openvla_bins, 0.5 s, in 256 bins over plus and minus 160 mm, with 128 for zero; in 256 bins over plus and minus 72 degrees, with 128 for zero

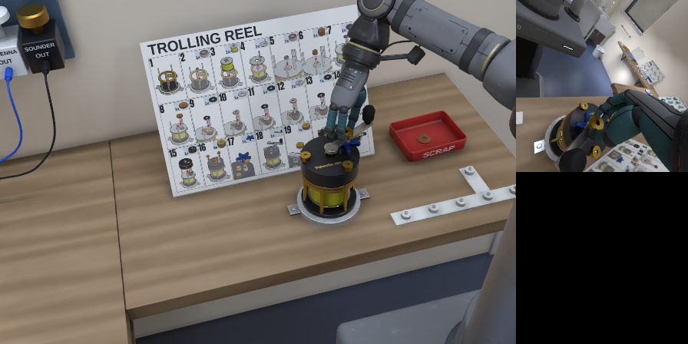R 150 -71 1000, 5 71 71, -64 57 -52, 19, tips 13 24 104, 20 56 105, 5 55 104. Base. Camera 1658, -6 -71 -70

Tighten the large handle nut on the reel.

128 128 128 133 196 195 14 128 128 128 128 128 128 128 128 128 128 128 128
